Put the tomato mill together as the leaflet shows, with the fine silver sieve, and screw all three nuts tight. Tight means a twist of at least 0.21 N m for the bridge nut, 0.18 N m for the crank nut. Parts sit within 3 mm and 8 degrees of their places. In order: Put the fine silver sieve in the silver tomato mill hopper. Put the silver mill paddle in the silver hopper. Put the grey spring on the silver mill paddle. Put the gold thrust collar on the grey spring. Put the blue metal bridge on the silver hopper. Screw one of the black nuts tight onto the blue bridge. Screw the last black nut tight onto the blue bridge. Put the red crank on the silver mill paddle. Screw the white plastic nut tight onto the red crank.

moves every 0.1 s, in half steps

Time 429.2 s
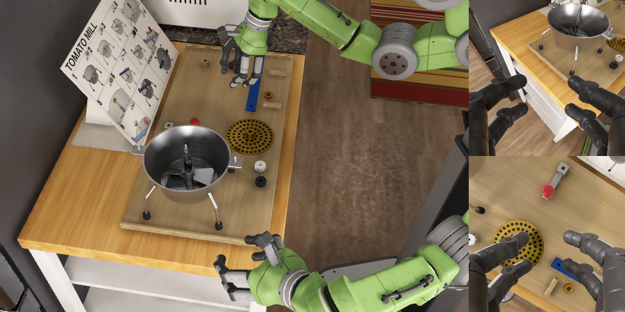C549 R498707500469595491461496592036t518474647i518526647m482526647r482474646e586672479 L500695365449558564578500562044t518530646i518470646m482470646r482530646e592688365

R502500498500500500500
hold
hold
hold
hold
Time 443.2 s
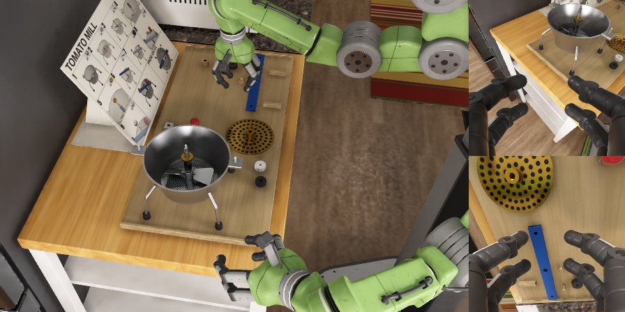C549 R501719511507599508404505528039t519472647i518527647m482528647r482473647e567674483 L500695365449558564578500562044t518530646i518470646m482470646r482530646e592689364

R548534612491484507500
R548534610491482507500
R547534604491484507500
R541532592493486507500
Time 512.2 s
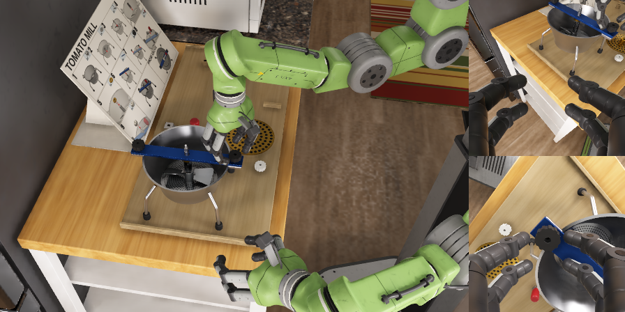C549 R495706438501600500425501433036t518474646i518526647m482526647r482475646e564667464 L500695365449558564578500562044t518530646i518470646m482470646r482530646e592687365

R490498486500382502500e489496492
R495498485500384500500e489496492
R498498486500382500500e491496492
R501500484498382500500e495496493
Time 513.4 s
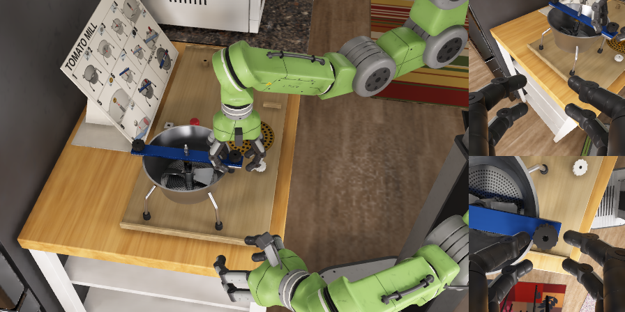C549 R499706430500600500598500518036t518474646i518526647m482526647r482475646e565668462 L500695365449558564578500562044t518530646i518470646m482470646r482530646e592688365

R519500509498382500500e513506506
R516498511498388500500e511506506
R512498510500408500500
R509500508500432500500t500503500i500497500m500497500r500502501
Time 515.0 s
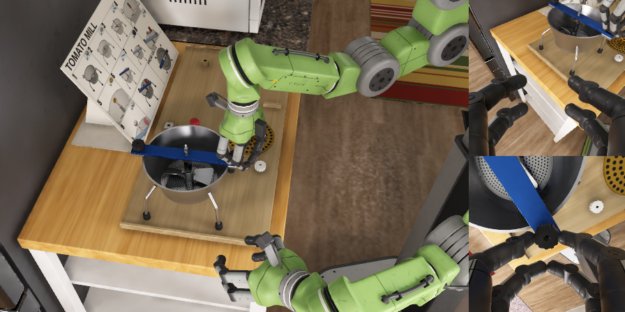C549 R502706431500600500567500574023t518481647i518520646m482507643r482492643e568669463 L500695365449558564578500562044t518530646i518470646m482470646r482530646e592688365

R491500492502596498500
R487500496500606500500t500510496i500486495m500498499r500502499
R486498498500610502500t500512495i500484494m500496498r500504498e490486496
R487498502500610500500t500513495i500481493m500493497r500507497e489492496
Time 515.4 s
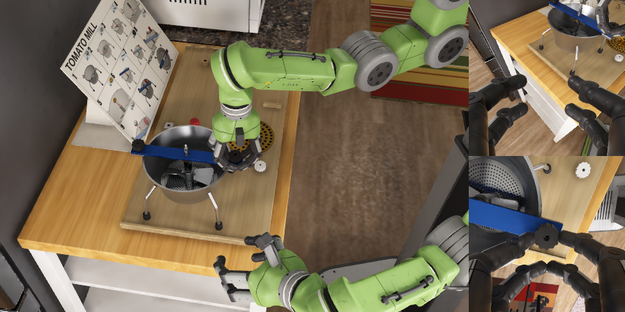C549 R498706430500600500600500505022t518481647i518519646m482506642r482493642e566664462 L500695365449558564578500562044t518530646i518470646m482470646r482530646e592688365

R487500504500610500500t501515494i500479491m500492496r500509496e487496496
R486500508500610500500t501518493i500477490m500490495r500510495e486498498
R488498510500610500500t501519492i500475489m500488494r500512494e488498500
R491498515500608500500e491498503
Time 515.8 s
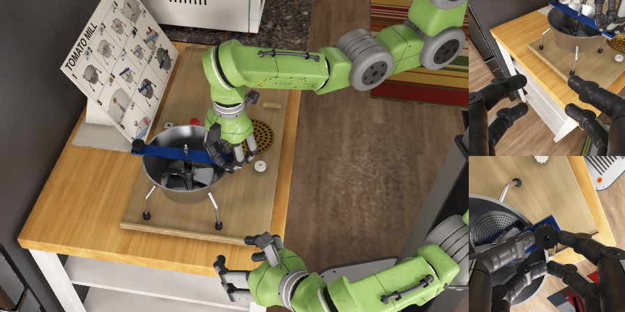C549 R495706431500600499573499432022t518481646i518519646m482505642r482494642e563663462 L500695365449558564578500562044t518530646i518470646m482470646r482530646e592687365

R493500515500610500500m500488494e493498503
R497500518500610500500t500519492e497500504
R501498518500610500500e499502506
R503498519500610500500e501504506
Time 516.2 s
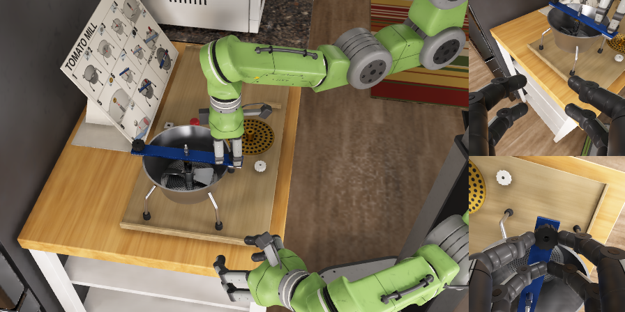C549 R493706435500600499501499400021t518481646i518519646m482505642r482494642e563663463 L500695365449558564578500562044t518530646i518470646m482470646r482530646e592687365

R507498517500608500500e505504507
R511498516500608500500e507506505
R513500517500608500500e509504506
R516498513500610500500e511504506
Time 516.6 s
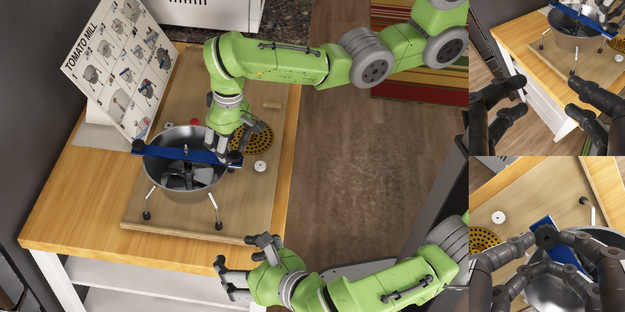C549 R495706438499600500429499430021t518482646i518519646m482505642r482494642e565664465 L500695365449558564578500562044t518530646i518470646m482470646r482530646e592688365

R518498511500610500500e511506504
R519498507500610500500
R520500503500610498500
R520500499500608500500
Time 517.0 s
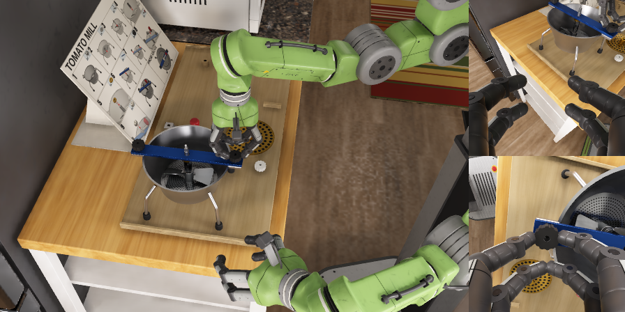C549 R498706439500600500400500503021t518482646i518519646m482505642r482494642e568663466 L500695365449558564578500562044t518530646i518470646m482470646r482530646e592688365

R521498498500608500500
R519498493500608500500
R516500491500606500500
R514500490500592500500
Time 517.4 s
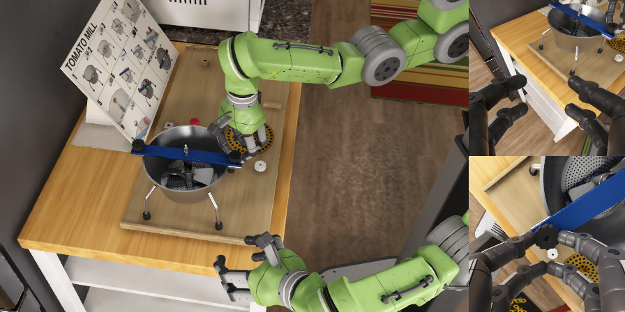C549 R502706438500600501431499572021t518482646i518519646m482505642r482494642e570664466 L500695365449558564578500562044t518530646i518470646m482470646r482530646e592688365

R510498492500574500500t500514495i500480493m500491496r500509496
R507500495500552500500t500505499i500493498m500497499r500503499
R505500497500532500500t500499500i500501500m500501500r500499500
R504500499500514500500t500499500m500501500r500499500
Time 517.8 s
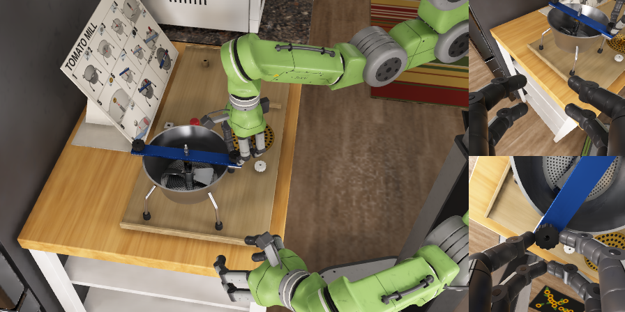C549 R502706437500600501459499591025t518480647i518521647m482507643r482493642e571664466 L500695365449558564578500562044t518530646i518470646m482470646r482530646e592688365

R502498500500502500500t500498500i500501500m500502500r500498500
R501498504500484500500t500498500i500501500m500502500r500498500
R499500508500464500500t500495500i500505500m500508501r500492501
R494500509498434500500i500507500m500514503r500487503
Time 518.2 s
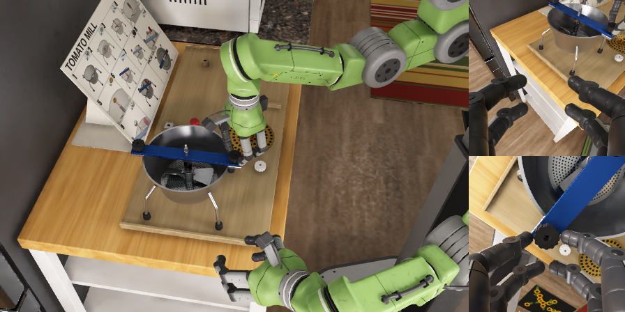C549 R502706437500600501443499582032t518476647i518524647m482512643r482488643e571665466 L500695365449558564578500562044t518530646i518470646m482470646r482530646e592688365

R492498511498404500500i500504500m500514503r500487503
R488498512500390500500i500501500m500510503r500490503
R486500510500388500500t500499500i500499500m500506502
R485498505500388500500m500503501r500496501
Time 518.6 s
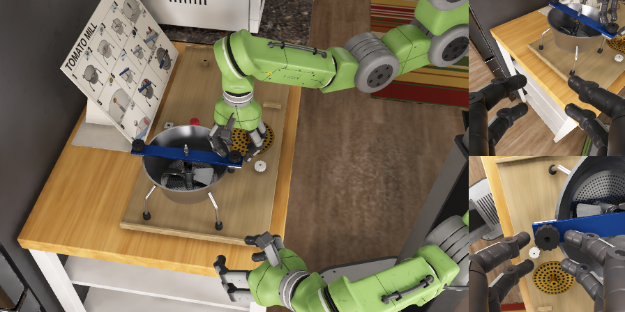C549 R499706439500600500401500517036t518474647i518527647m482524647r482476646e568668465 L500695365449558564578500563044t518530646i518470646m482470646r482530646e592688365

R486498502500388500500m500502500e485502495
R484498497500388500500e485492495
R487500496500388500500e485492495
R489498492498388502500e487496494
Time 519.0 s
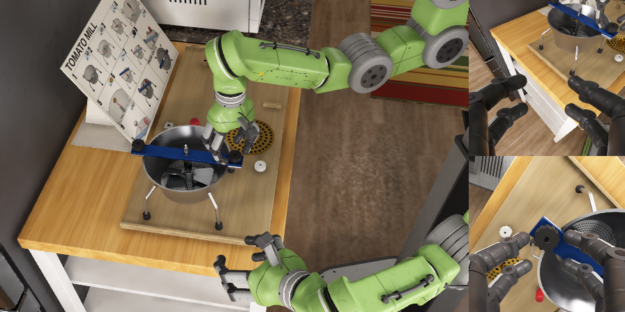C549 R495706438500600500421500439037t518474647i518527647m482526647r482474647e564668464 L500695365449558564578500562044t518530646i518470646m482470646r482530646e592687365

R490498488498388500500e487498494
R492498486500388500500e485496491
R496498487500386502500e489494492
R500500486500386502500e495494493
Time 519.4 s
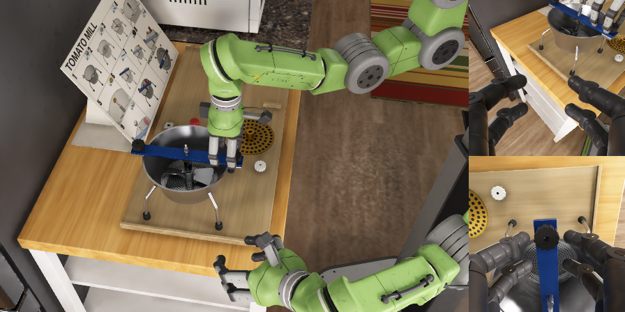C549 R494706435500600500492500400037t518474647i518526647m482526647r482474647e562667463 L500695365449558564578500562044t518530646i518470646m482470646r482530646e592687365

R505500485500388500500e495498493
R509498485500388500500e495500493
R511498486498388500500e499500494
R512498488498386500500e503500496
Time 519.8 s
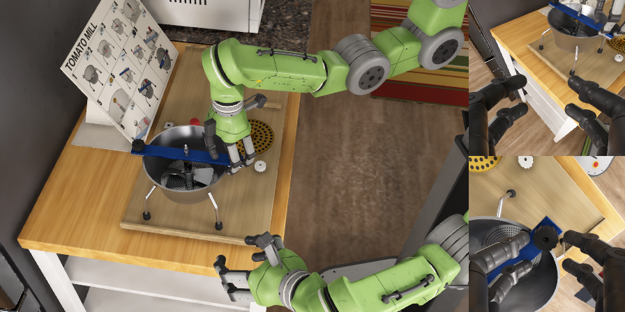C549 R495706432501600500568499426037t518474647i518526647m482526647r482474647e562666462 L500695365449558564578500562044t518530646i518470646m482470646r482530646e592687365

R516498491500386500500e505502497
R517498493500388502500e508504499
R519500497500388500500e508504501
R520500501500388500500e510506502
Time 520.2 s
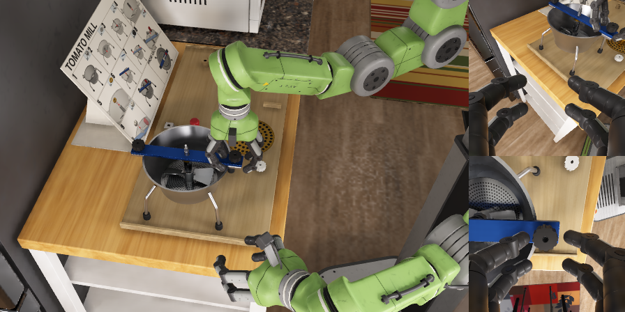C549 R498706430501600500600499501037t518474647i518526647m482526647r482474647e564667462 L500695365449558564578500562044t518530646i518470646m482470646r482530646e592687365

R518498503500388500500e511506504
R517498507500388500500e511504506
R516498511498392500500e511504506
R512500510498410500500
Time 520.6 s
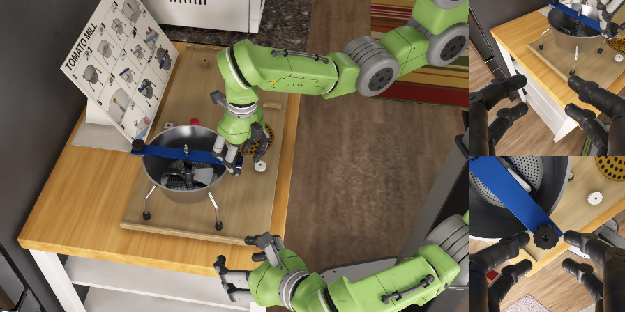C549 R502706432500600500569500572037t518474647i518526647m482526647r482474647e567668463 L500695365449558564578500562044t518530646i518470646m482470646r482530646e592687365

R508500510500434500500t500503500i500497500m500497500r500503500
R505500507502460500500t500509500i500491500m500491500r500508500
R503498505500478500500t500512500i500487500m500488500r500512500
R504498503500490500500t500503499i500494499m500495499r500505499
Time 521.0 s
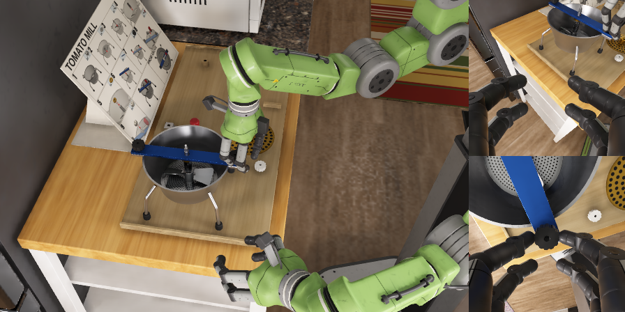C549 R502706433500600500547500588024t518480648i518521648m482517647r482483647e568670463 L500695365449558564578500562044t518530646i518470646m482470646r482530646e592687365

Rt500507497i500488495m500490496r500510496
Rt500514493i500479490m500483492r500517492
Rt500518492i500476488m500481490r500520490
Rt500515494i500481492m500491496r500509496
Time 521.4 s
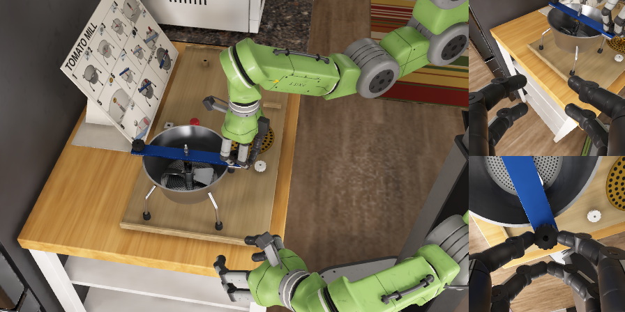C549 R502706433500600501547499588022t518481646i518519646m482506642r482494642e568670463 L500695365449558564578500562044t518530646i518470646m482470646r482530646e592687365

Rt500512496i500486495m500499500r500501500
Rt500510497i500488496m500501501r500499501
hold
R500498500500512500500
R498498498500534500500
R495498495500564500500
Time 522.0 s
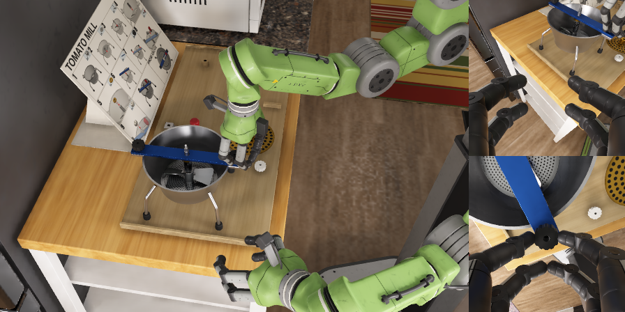C549 R502706432500600500552499585023t518481647i518519646m482507642r482493642e567669463 L500695365449558564578500562044t518530646i518470646m482470646r482530646e592687365

R493498493500590500500
R489498492500604502500
R487498496500610502500t501513496i500484495m500496499r500504499e489486496
R486498500500612502500t501514495i500481493m500494498r500506498e487494496
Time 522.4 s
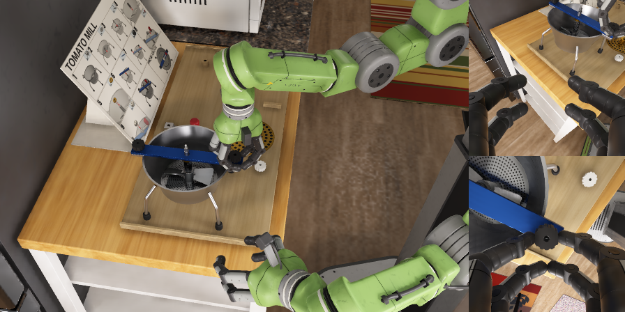C549 R499706430500600500597500525022t518481647i518519646m482507642r482493642e566665462 L500695365449558564578500562044t518530646i518470646m482470646r482530646e592687365

R486498502500610500500t500516494i500479492m500492497r500508497e485492495
R487498506500610500500t500518493i500476490m500490495r500510495e486494498
R488498510500610500500t500519492i500474489m500488494r500512494
R490498512500612500500t500520491i500474488m500487493r500513493e492492501
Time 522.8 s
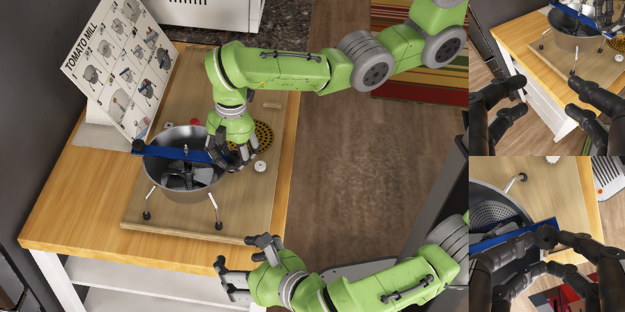C549 R496706431500600500585500447021t518481647i518519646m482506642r482494642e564663462 L500695365449558564578500562044t518530646i518470646m482470646r482530646e592687365

R491498515500612500500e492500501
R495498515500610500500e493502503
R499498516502610500500e497500504
R501498518502610500500e501500504
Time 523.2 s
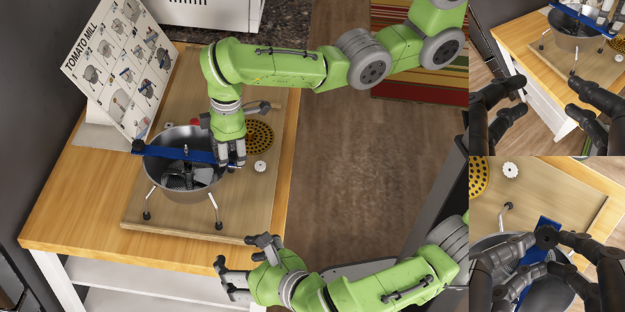C549 R494706434500600500519500402021t518481646i518519646m482505642r482494642e563663463 L500695365449558564578500563044t518530646i518470646m482470646r482530646e592687365

R505498517500612500500e503502507
R509498518500612500500e507504507
R511498516500610500500e507506505
R514498513500610500500e509506506
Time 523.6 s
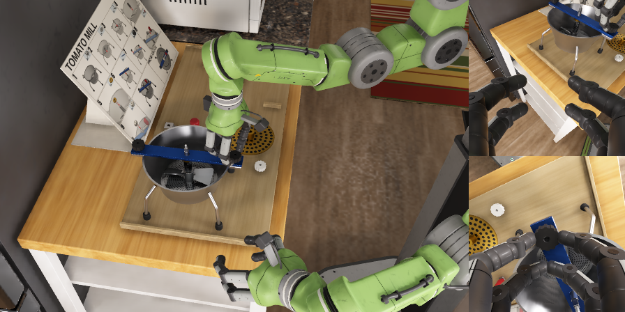C549 R494706438500600500442500419021t518482646i518519646m482505642r482494642e564664464 L500695365449558564578500563044t518530646i518470646m482470646r482530646e592688365

R516498511500612500500
R519498507500612500500
R519498505500610500500
R520498501500610500500
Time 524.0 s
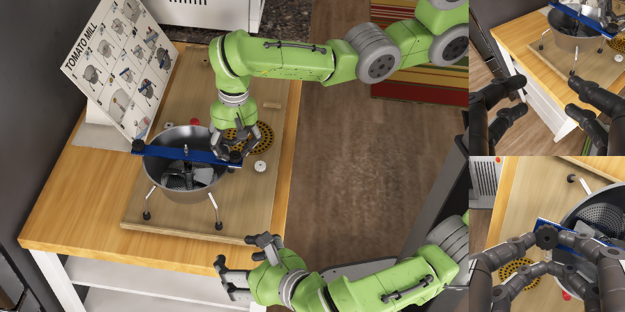C549 R498706439500600500401500487021t518482646i518519646m482505642r482494642e568662466 L500695365449558564578500562044t518530646i518470646m482470646r482530646e592688365

R519498497500610500500
R517498495500610498500
R516498491500612498500
R514498490500602500500
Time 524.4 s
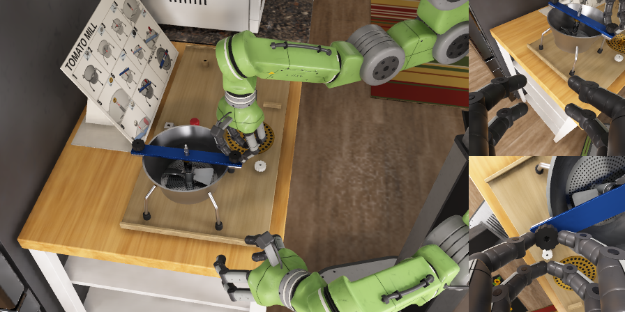C549 R501706438500600500423500563021t518482646i518519646m482505642r482494642e570664466 L500695365449558564578500562044t518530646i518470646m482470646r482530646e592688365

R510498492500584500500
R507498493500562500500t501510497i500486495m500494497r500506497
R505498495500540500500t500501500i500500501m500499500r500501500
R504498499500522500500t500499500i500501500m500501500r500499500
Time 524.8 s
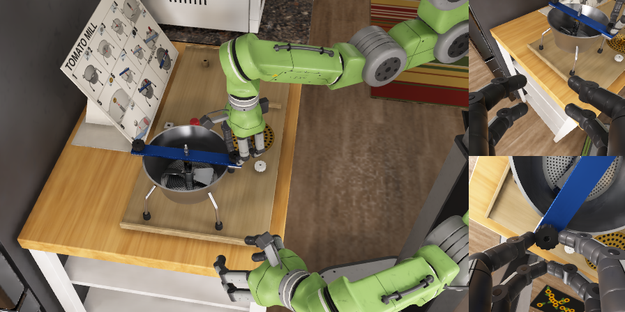C549 R502706436500600500461500592023t518481647i518520647m482506642r482494642e570664466 L500695365449558564578500562044t518530646i518470646m482470646r482530646e592688365

R502500500500510500500t500499500i500501500m500501500r500499500
R502500502500494500500t500498499i500501499m500502499r500498499
R501500504500476500500t500498500i500502500m500502500r500498500
R499500508500448500500t500493499i500507499m500513502r500488502
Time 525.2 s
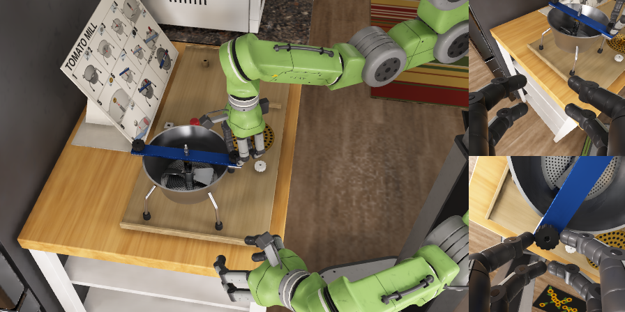C549 R502706437501600501457500591028t518479646i518522647m482508642r482492642e570664465 L500695365449558564578500562044t518530646i518470646m482470646r482530646e592688365

R494498511498416500500t500495500i500506499m500515503r500486503
R490498512498394500500i500503500m500513503r500487503
R488500512500386500500m500508502r500492502
R486500510500386502500t501500500i500499500r500495501
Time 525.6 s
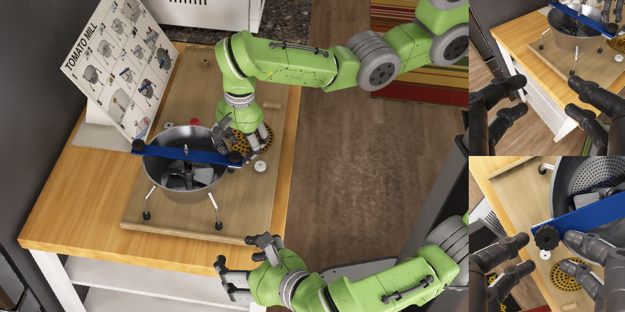C549 R500706439500600500409500541038t518474646i518527647m482523646r482477646e568668465 L500695365449558564578500563044t518530646i518470646m482470646r482530646e592688365

R485498505500386500500i500499500m500503501r500497501e484506497
R486498500500386500500e483494495
R485500495500386500500e485494495
R487500494500386500500e485496495
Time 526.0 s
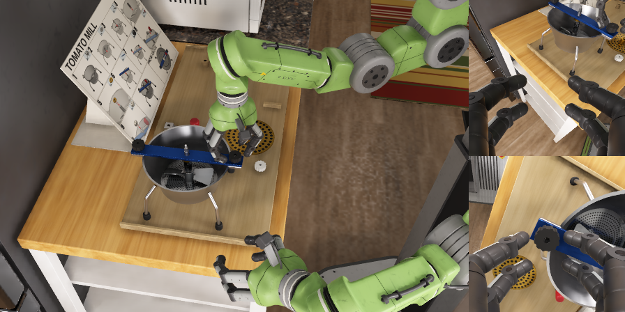C549 R496706439500600501409500459037t519474646i518526646m482526646r482474646e565668465 L500695365449558564578500562044t518530646i518470646m482470646r482530646e592687365

R489498492498386500500e485494493
R492498488498386500500e487496494
R494498487500384500500e489498492
R497498483500384502500e491496492
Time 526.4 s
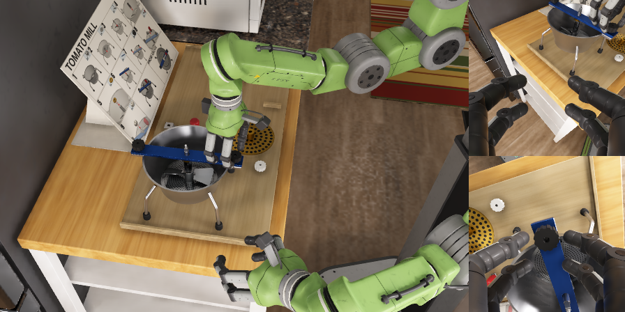C549 R494706436500600500470500405037t519474646i518526646m482526647r482474646e562667463 L500695365449558564578500563044t518530646i518470646m482470646r482530646e592687365

R501500484500386502500e495496493
R507498485500386500500e497500493
R511498486500386500500e499500494
R513498486498384500500e503498496
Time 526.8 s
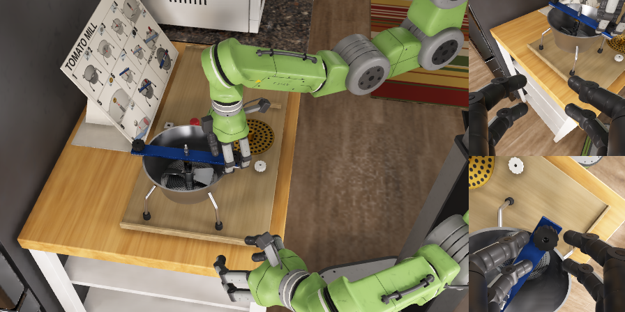C549 R494706432500600500551500414037t519474646i518526646m482526647r482474646e562666462 L500695365449558564578500562044t518530646i518470646m482470646r482530646e592687365

R514500490498384500500e505504497
R516500493500386500500e504506499
R517498495500386500500e508504499
R520498499500386500500e512504502
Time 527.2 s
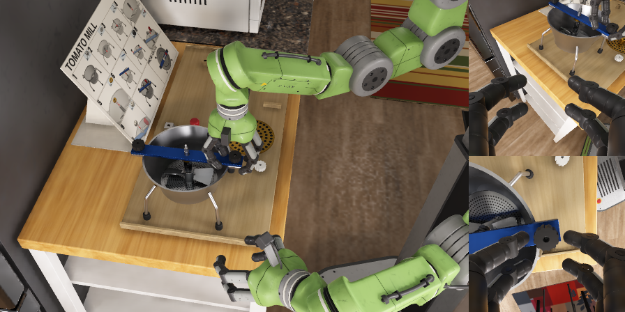C549 R497706430500600500598500481037t519474646i518526646m482526647r482474646e564667462 L500695365449558564578500563044t518530646i518470646m482470646r482530646e592687365

R520498503500386500500e513506504
R519498507500386500500e513504504
R517500509498384500500e513506506
R514500511498398500500e511506506
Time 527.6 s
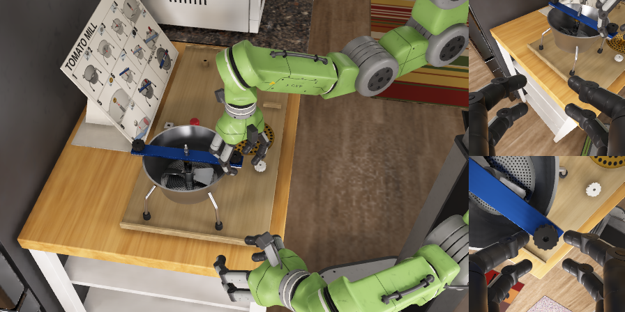C549 R501706431500600500579500561037t519474646i518526646m482526647r482474646e567668463 L500695365449558564578500562044t518530646i518470646m482470646r482530646e592687365

R510498510500422500500
R507498507500448500500t500505500i500495500m500495500r500505500
R505500505500468500500t500510500i500489500m500489500r500511500
R504500503500484500500t500511500i500488500m500488500r500512500
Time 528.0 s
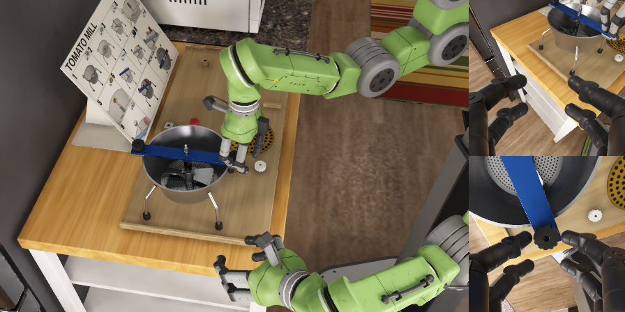C549 R502706433500600500546500589027t519479646i518522647m482521647r482479647e568670463 L500695365449558564578500562044t518530646i518470646m482470646r482530646e592688365

Rt500501500i500497499m500497499r500503499
R502500502t500507497i500488495m500491496r500509496
R502500502t500514494i500478490m500483492r500516492
Rt500517492i500475488m500480490r500520490
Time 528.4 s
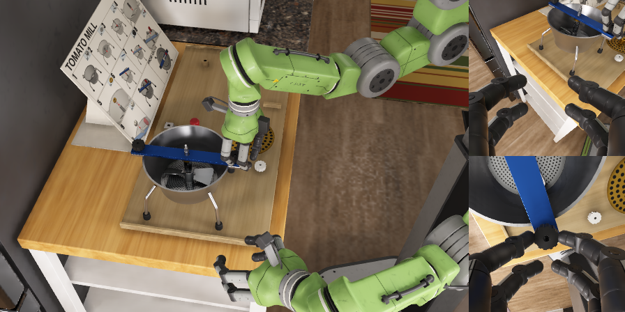C549 R502706433500600500544500590023t519481646i518519646m482509643r482491643e568670464 L500695365449558564578500562044t518530646i518470646m482470646r482530646e592688365

Ri500476489m500487493r500513493
Rt500519492i500473488m500488494r500513494
R500498500500512500500t500516494i500477491m500491497r500509497
R498498498500534500500t500510497i500484495m500499500r500502500
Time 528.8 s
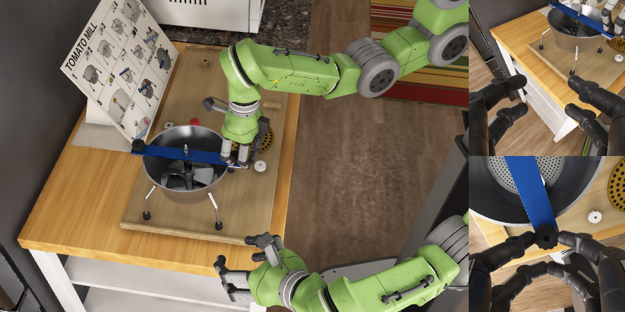C549 R502706433500600500545500589022t519481646i518519646m482505641r482494641e568670463 L500695365449558564578500562044t518530646i518470646m482470646r482530646e592688365

R495498495500564500500t500509498i500487497m500501501r500499501
R491498492500592500500
R489498492502606500500t500510497i500486496m500498500r500502500
R487500496502610500500t500512495i500483493m500495498r500505498e491486494
